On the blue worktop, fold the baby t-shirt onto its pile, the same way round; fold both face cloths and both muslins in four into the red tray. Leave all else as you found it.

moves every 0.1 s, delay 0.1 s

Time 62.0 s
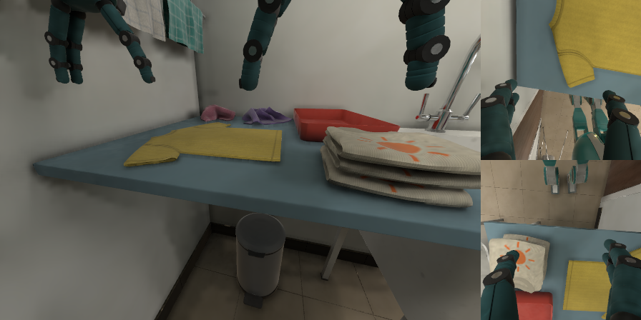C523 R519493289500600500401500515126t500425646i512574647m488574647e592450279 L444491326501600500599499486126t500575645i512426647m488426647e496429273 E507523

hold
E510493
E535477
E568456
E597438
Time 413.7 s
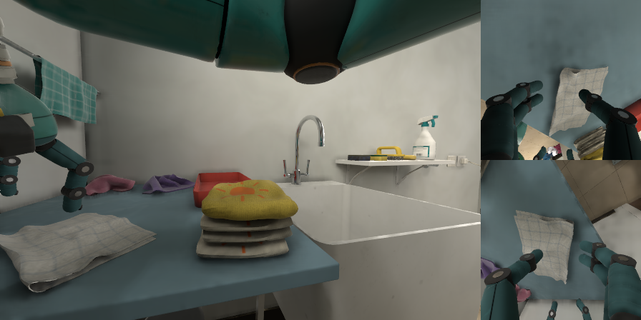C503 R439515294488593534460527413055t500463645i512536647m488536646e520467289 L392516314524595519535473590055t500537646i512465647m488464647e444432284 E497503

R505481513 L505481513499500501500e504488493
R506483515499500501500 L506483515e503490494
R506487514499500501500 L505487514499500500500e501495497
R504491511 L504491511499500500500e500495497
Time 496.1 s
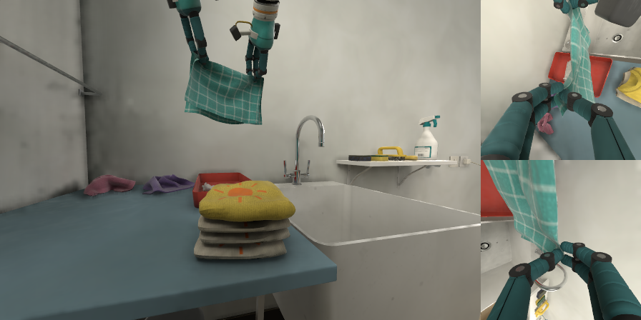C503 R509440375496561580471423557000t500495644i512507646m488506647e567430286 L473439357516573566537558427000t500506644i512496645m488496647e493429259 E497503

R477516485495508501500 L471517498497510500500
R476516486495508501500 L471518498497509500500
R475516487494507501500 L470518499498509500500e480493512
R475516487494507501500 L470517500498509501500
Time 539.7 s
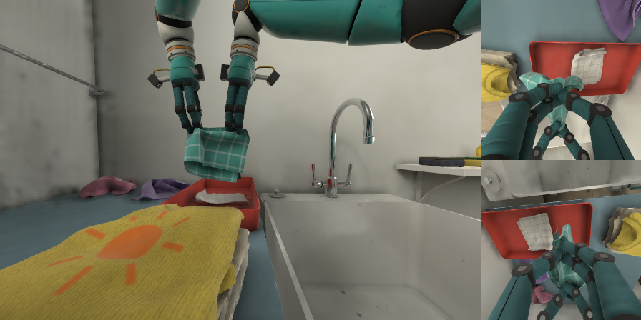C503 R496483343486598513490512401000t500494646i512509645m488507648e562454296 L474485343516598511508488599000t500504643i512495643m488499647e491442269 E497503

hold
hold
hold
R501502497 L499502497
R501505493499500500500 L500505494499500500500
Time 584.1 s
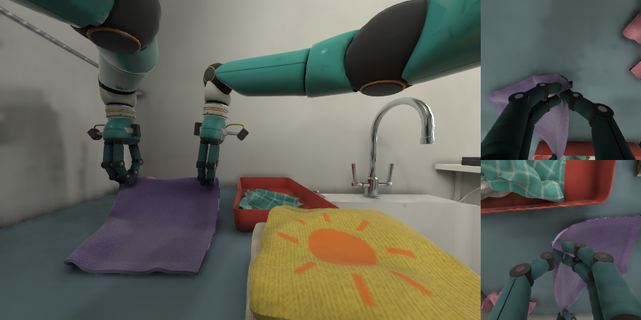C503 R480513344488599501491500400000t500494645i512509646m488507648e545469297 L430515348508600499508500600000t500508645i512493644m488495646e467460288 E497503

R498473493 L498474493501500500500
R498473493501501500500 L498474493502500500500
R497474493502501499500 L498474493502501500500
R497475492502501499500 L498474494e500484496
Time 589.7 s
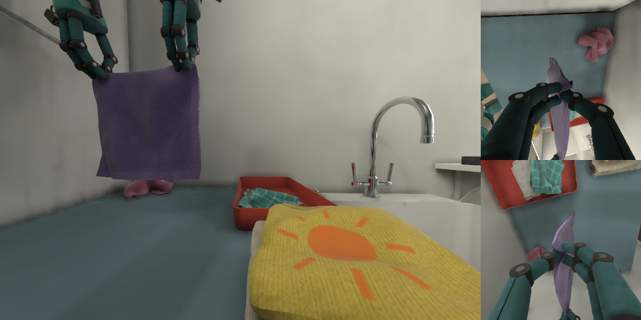C503 R471453332492597522479520404000t500494645i512509645m488507648e531432283 L421454341512598518519480596000t500508645i512494644m488495646e458426278 E497503

hold
hold
hold
hold
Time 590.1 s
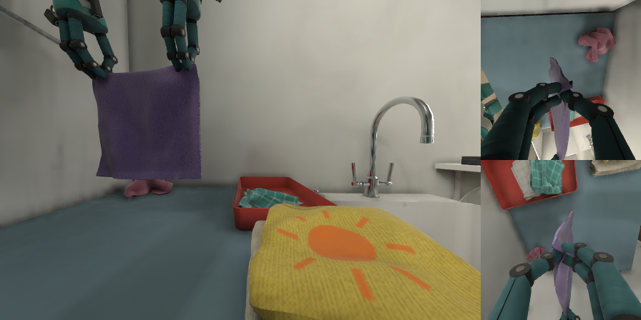C503 R471453332492597522479520404000t500494645i512509645m488507648e531432283 L421454341512598518519480596000t500508645i512494644m488495646e458426278 E497503

hold
hold
hold
hold
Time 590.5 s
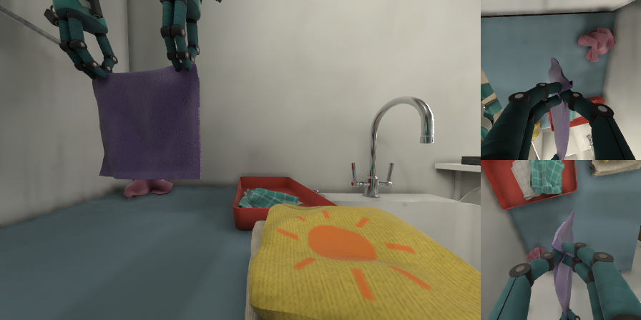C503 R471453332492597522479520404000t500494645i512509645m488507648e531432283 L421454341512598518519480596000t500508645i512494644m488495646e458426278 E497503

hold
hold
B499500499
B491501491
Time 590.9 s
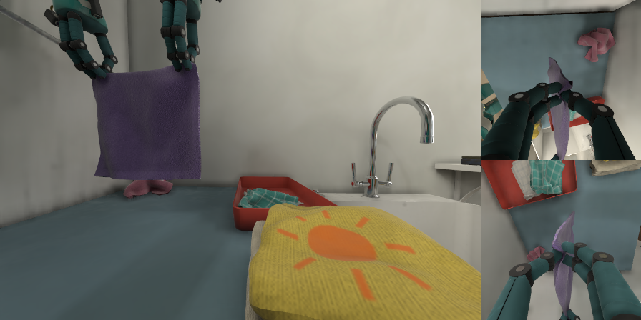C503 R471453332492597522479520404000t500494645i512509645m488507648e531432283 L421454341512598518519480596000t500508645i512494644m488495646e458426278 E497503

R500500500 B478505478
B463509463
B452512452
B447513447
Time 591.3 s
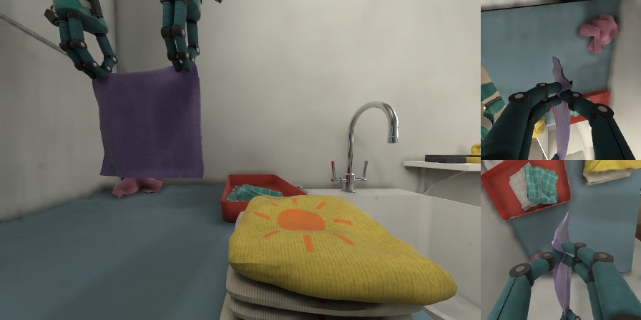C503 R471453332492597522479520404000t500494645i512509645m488507648e530432283 L421454341512598517519481596000t500508645i512493644m488495646e458426278 E497503

B448513448
B455512455
B466509466
B482504481
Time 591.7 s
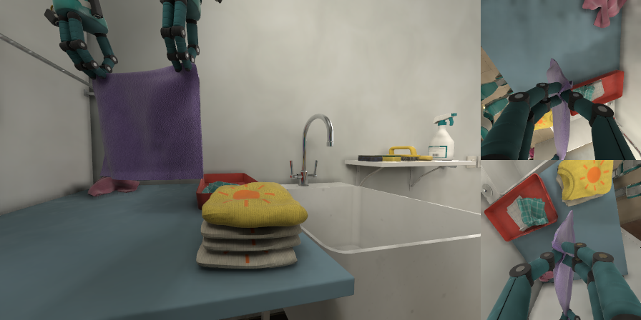C502 R471453332492597522479520404000t500494645i512508645m488507648e531433284 L421454341511598518519480596000t500508645i512493644m488495646e458426279 E497503

hold
hold
hold
hold
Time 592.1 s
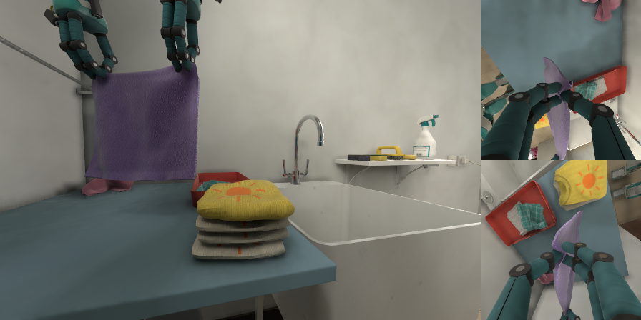C503 R471453332492597522479520404000t500494645i512508645m488507648e531432283 L421454341511598517519481596000t500508645i512493644m488495646e458426277 E497503

hold
hold
hold
hold
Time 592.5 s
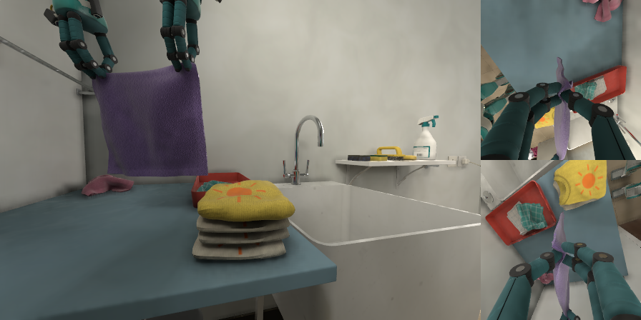C503 R471453332492597522479520404000t500494645i512508645m488507648e531432283 L421454341512598518519480596000t500508645i512493644m488495646e458426278 E497503

hold
hold
hold
hold
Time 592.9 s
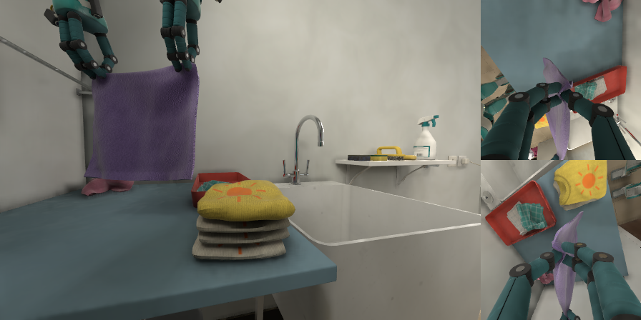C503 R471453332492597522479520404000t500494645i512508645m488507648e531432283 L421454341512598518519480596000t500508645i512493644m488495646e458426278 E497503

hold
hold
hold
hold
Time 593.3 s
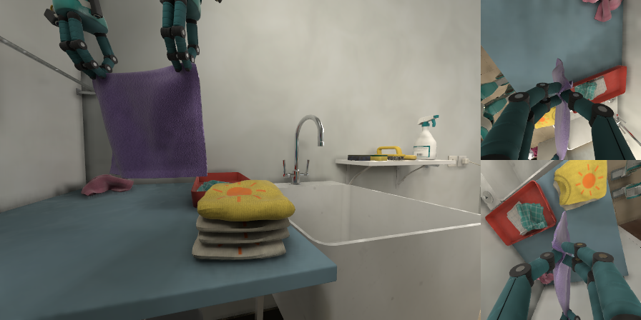C503 R471453332492597522479520404000t500494645i512508645m488507648e531432283 L421454341512598518519480596000t500508645i512493644m488495646e458426278 E497503

hold
hold
hold
hold
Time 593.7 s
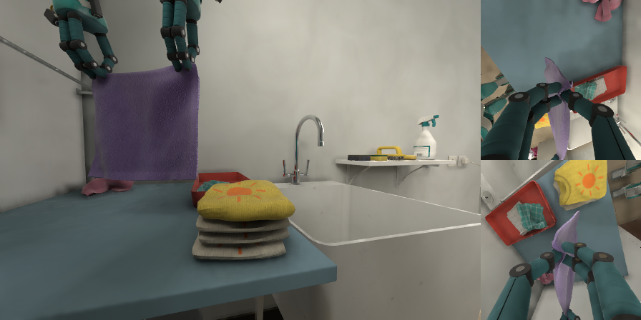C503 R471453332492597522479520404000t500494645i512508645m488507648e531432283 L421454341512598518519480596000t500508645i512493644m488495646e458426278 E497503

hold
hold
hold
hold
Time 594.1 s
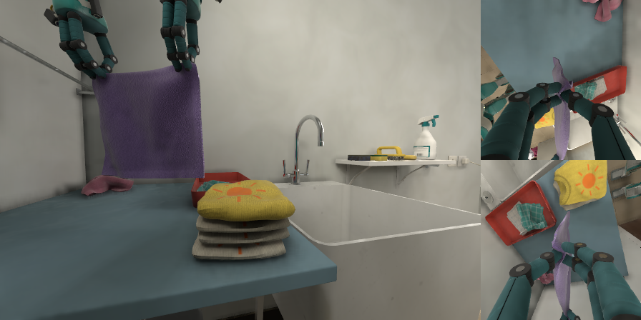C503 R471453332492597522479520404000t500494645i512508645m488507648e531432283 L421454341512598518519480596000t500508645i512493644m488495646e458426278 E497503

hold
hold
hold
hold
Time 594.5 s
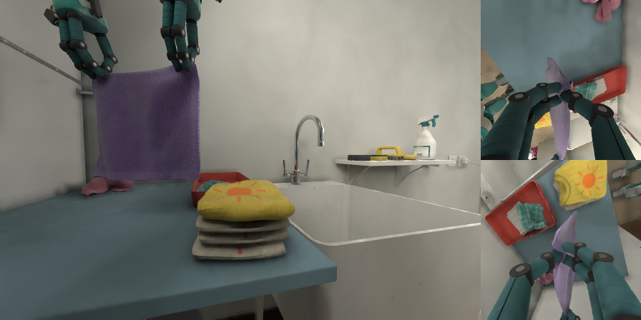C503 R471453332492597522479520404000t500494645i512508645m488507648e531432283 L421454341512598518519480596000t500508645i512493644m488495646e458426278 E497503

hold
hold
hold
Le500497498
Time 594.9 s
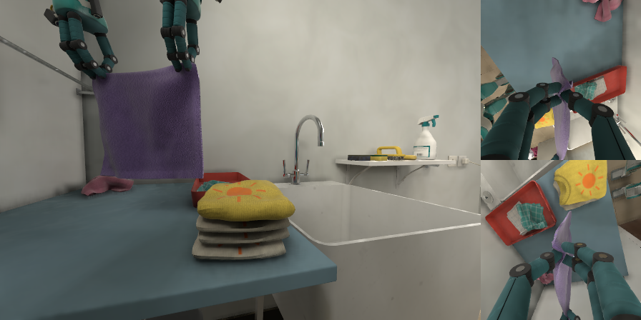C503 R471453332492597522479520404000t500494645i512508645m488507648e531432283 L421454341512598518519480596000t500508645i512493644m488495646e458426278 E497503

Le498490494
Le497485490
Le496485490
Le495484489
